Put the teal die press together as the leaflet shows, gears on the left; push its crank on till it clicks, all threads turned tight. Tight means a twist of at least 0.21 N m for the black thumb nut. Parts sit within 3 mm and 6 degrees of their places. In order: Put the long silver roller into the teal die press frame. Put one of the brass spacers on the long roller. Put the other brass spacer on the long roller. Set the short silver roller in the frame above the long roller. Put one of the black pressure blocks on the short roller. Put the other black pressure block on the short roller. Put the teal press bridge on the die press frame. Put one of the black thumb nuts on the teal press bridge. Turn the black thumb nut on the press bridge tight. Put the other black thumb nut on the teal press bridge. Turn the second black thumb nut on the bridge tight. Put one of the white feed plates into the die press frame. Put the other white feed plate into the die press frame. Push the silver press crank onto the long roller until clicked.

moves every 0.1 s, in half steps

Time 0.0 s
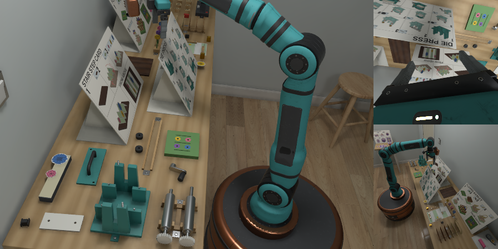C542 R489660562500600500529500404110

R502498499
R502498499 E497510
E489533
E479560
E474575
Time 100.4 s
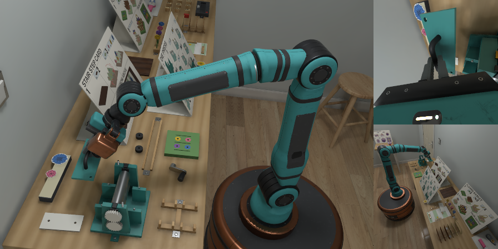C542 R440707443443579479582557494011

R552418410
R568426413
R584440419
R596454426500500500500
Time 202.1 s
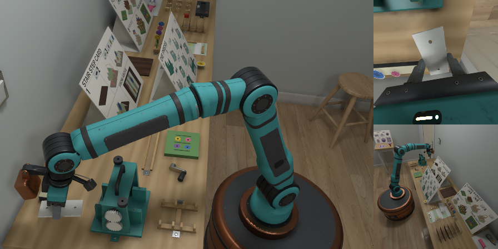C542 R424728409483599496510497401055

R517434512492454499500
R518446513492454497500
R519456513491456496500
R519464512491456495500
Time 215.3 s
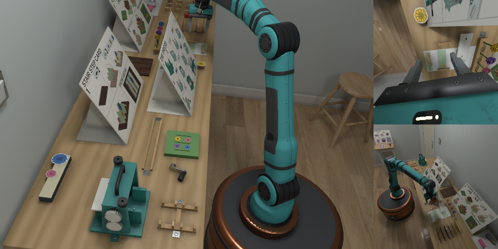C542 R534710661498600502400498497070

R452528573464528499500
R425540565470526500500
R405548554476522501500
R391556539482518500500
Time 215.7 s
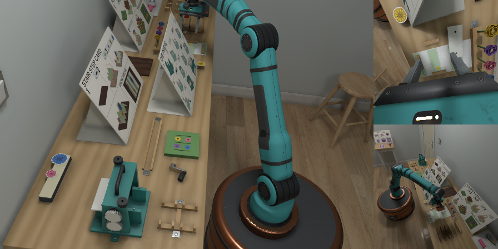C542 R521717674497598482401499514070

R395562526488514500500
R421562514
R454556504
R479536498498502502500
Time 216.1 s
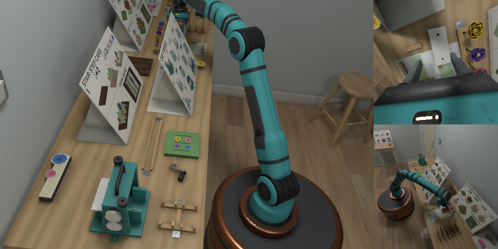C542 R508728676496598478402501519070

hold
hold
hold
R504498499
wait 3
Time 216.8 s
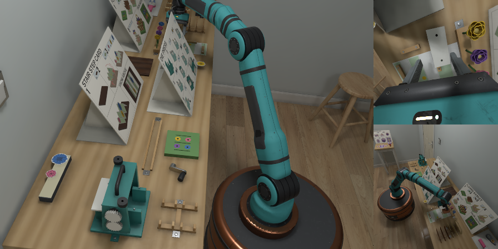C542 R507730676495597478402500520070

hold
hold
hold
hold
R502496498
hold
R504496497
R504496497
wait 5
R496516491
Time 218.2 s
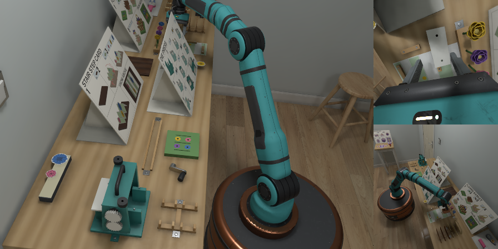C542 R507729676495597478402500520070

R488534482
R485550478
R488552480
R493548485
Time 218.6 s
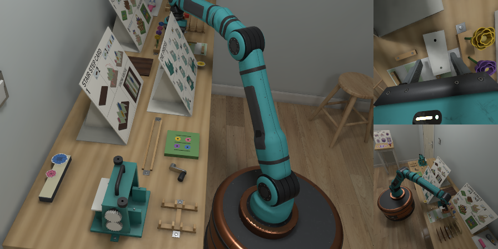C542 R505738673496597478402500520070

R496542491
R499538494
R501532496
R501522496
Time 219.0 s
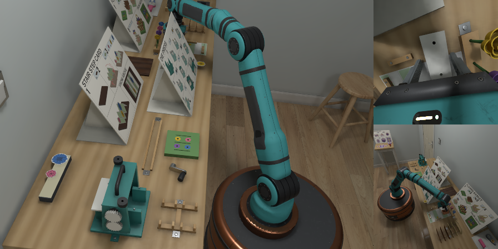C542 R504745672496597478402500520070

hold
hold
hold
R502496500500500500460
R502496500500500500460
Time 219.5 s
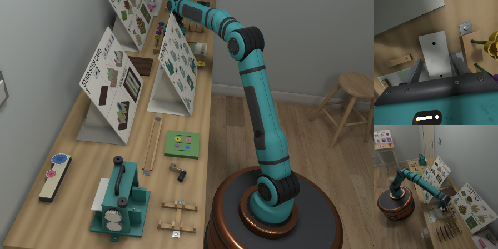C542 R504746672496597478402500520062

R504498499500500500460
R504498499500500500490
R504498499500500500490
R502498500500500500490
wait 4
R506478501
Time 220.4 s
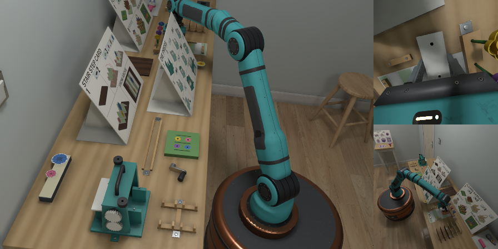C542 R504746672496597478402500520054

R511458504
R518438507
R526430507500500502500
R553436502499500506500
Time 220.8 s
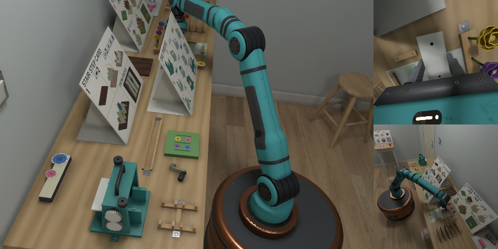C542 R506739673496597478402500520054

R583442496500500510500
R614450487499500515500
R627454483499498516500
R632462476500498518500
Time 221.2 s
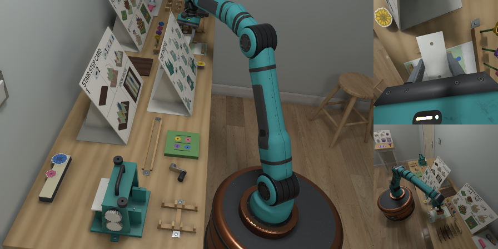C542 R523729672488597477402493519054

R628464466500498518500
R618466445504500522500
R601468423511500524500
R572474398519502525500
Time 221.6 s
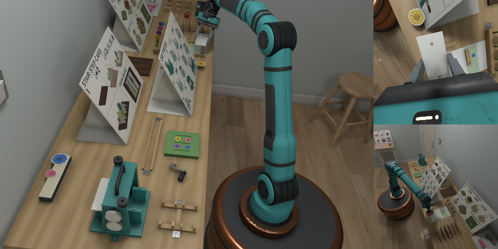C542 R543724664476595479404480519054

R544480379523502526500
R518486370527504523500
R501490365527504523500
R492492365527504524500
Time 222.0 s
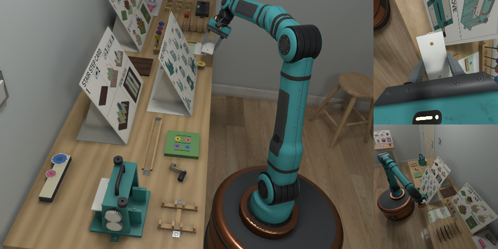C542 R548722646464593491408466516054

R488492364526504524500
R487492362524504522500
R487490362521504521500
R486492361517502520500
